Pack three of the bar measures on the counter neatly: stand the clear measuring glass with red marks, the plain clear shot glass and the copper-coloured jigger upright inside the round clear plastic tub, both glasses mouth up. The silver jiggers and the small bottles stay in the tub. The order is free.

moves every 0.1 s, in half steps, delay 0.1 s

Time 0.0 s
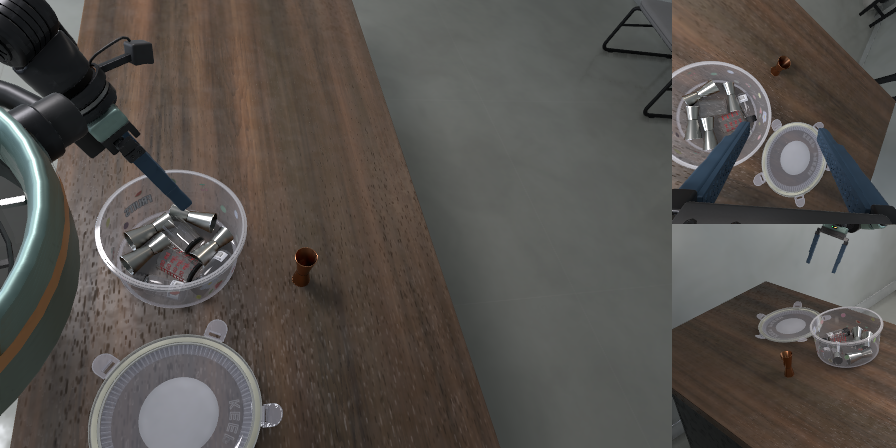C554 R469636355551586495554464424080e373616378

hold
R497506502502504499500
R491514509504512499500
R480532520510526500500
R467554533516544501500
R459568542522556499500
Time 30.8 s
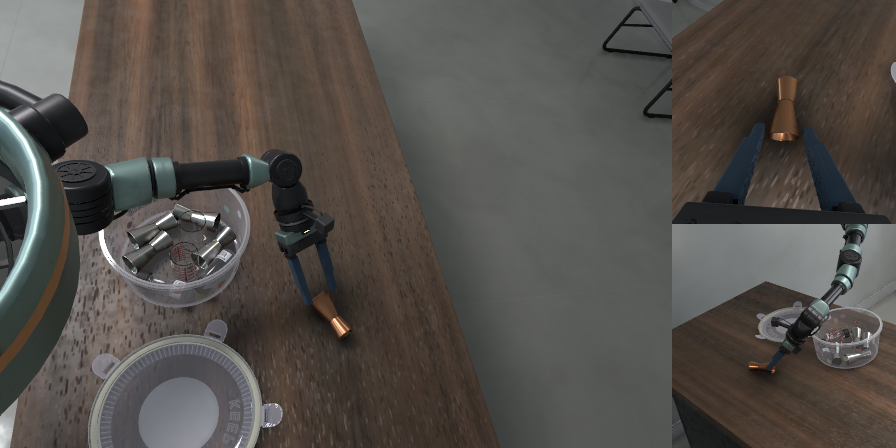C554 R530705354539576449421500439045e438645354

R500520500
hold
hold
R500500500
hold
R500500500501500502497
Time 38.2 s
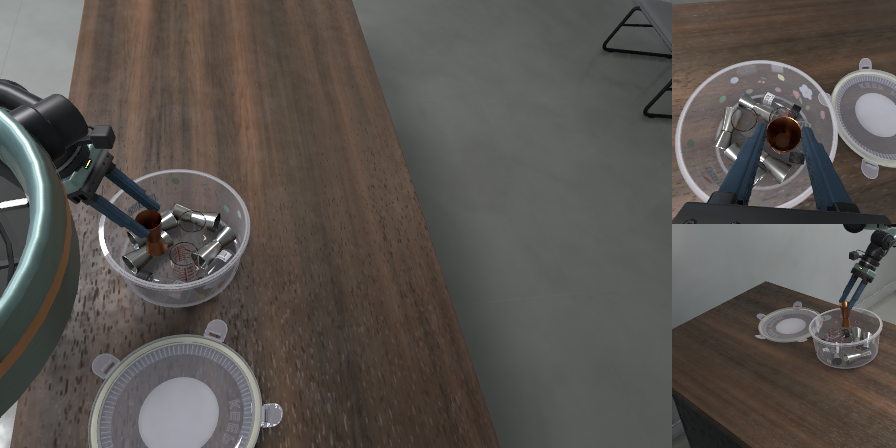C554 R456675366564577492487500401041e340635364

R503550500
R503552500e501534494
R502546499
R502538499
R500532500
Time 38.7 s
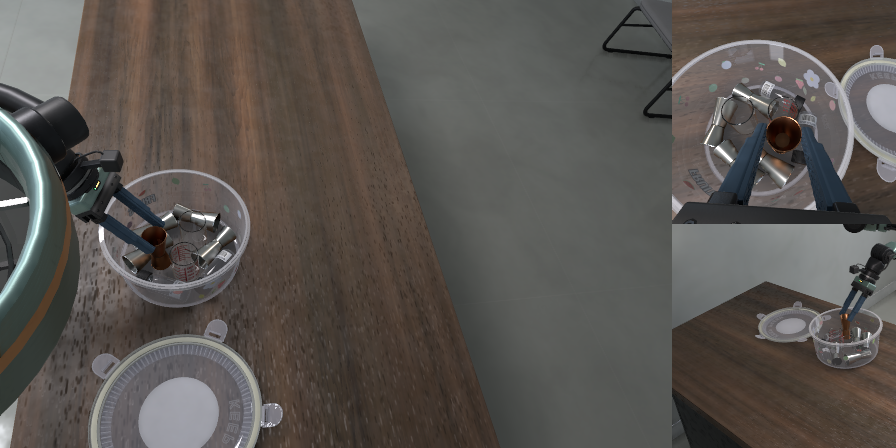C554 R456687366564576492487500401041e341641363

R500524500
R500514500
hold
hold
R500500500500500500539
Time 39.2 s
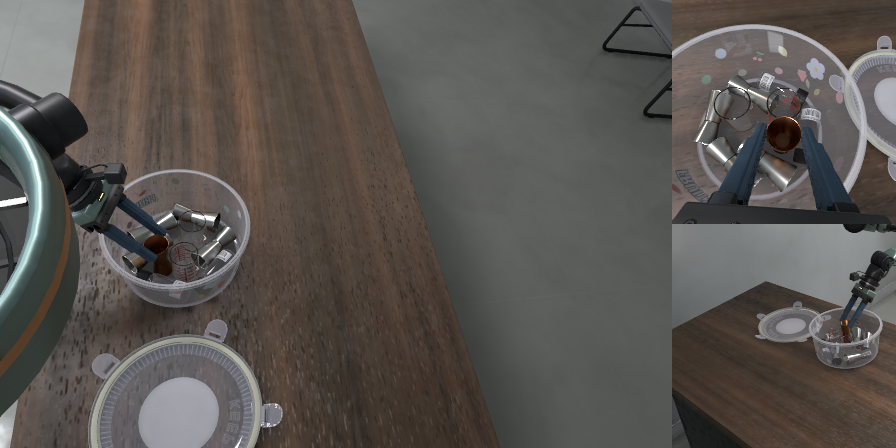C554 R456692366564576492487500401041e341644362

hold
hold
hold
hold
hold
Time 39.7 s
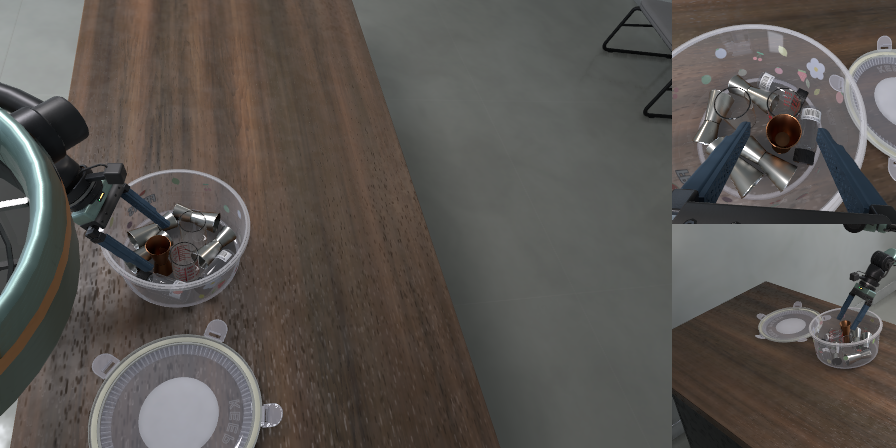C554 R456692366564576492487500401080e341644362

R498500501
R494492502
R488478501
R478460501
R468444503
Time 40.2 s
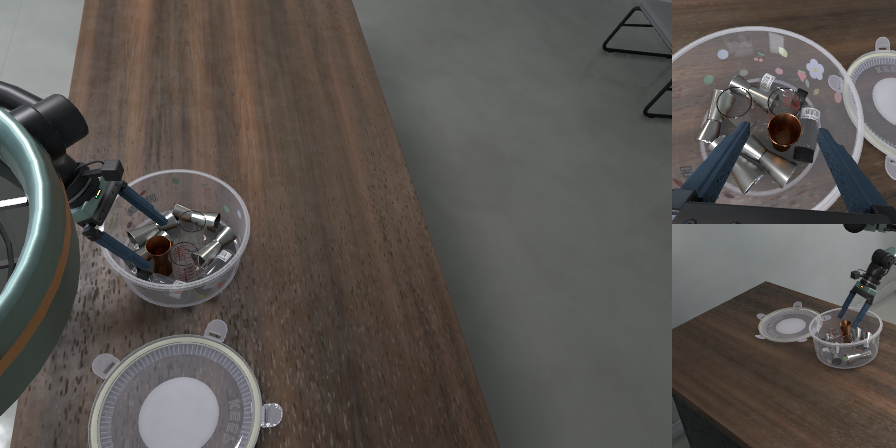C554 R455690366564576492487500401080e340643362

R460434506
R457428506
R456432504
R461440504
R474458504
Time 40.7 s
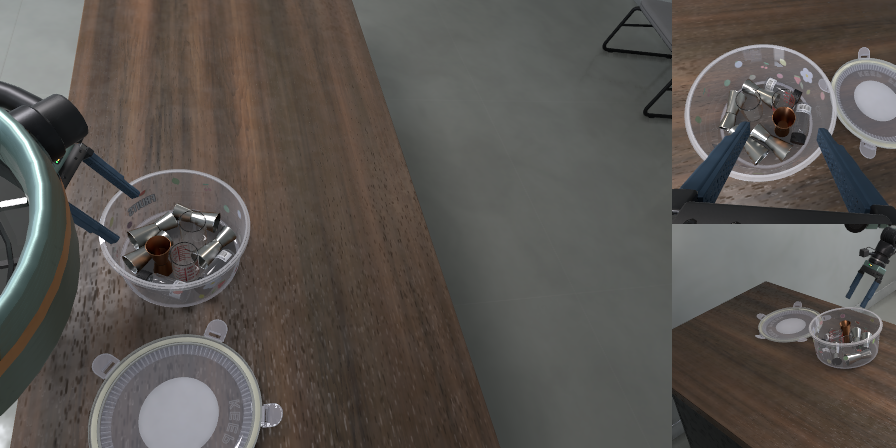C554 R443671368564576492487500401080e329633355

R487476502
R496490501
hold
R498500501
hold
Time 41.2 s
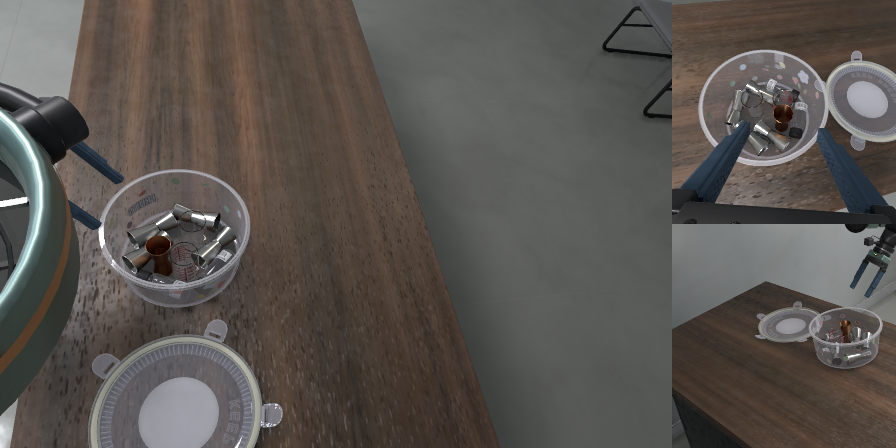C554 R440666368564576492487500401080e328632353

R500500500
hold
hold
hold
hold
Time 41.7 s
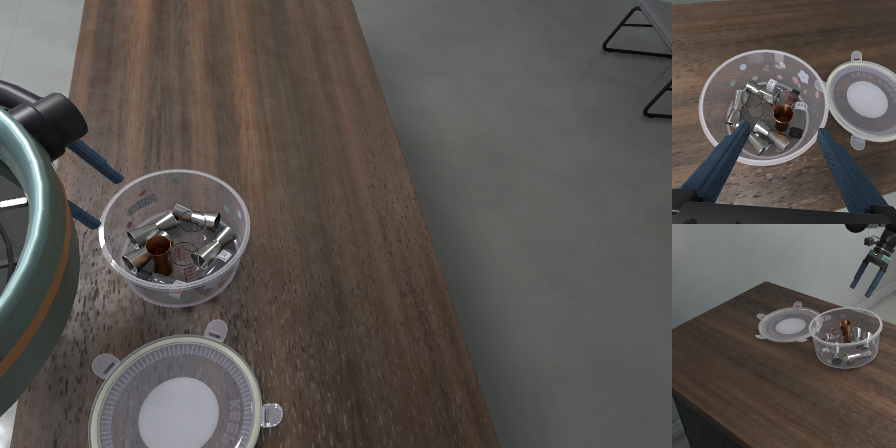C554 R440666368564576492487500401080e328632353

hold
hold
hold
hold
hold
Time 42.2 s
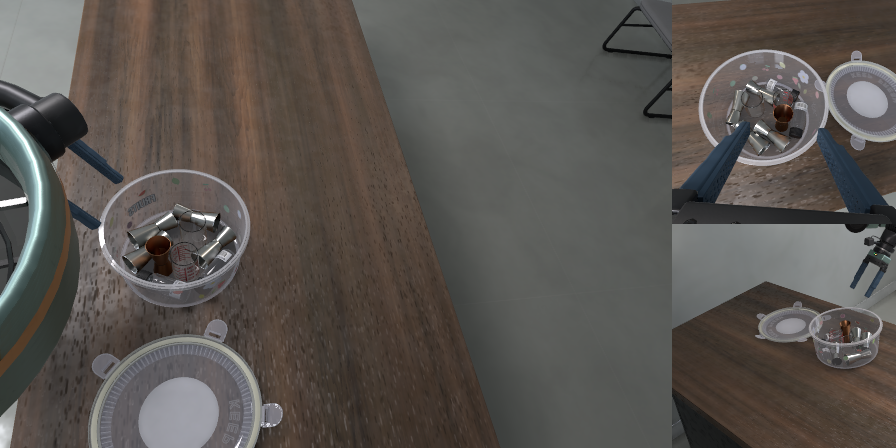C554 R440666368564576492487500401080e328632353

done
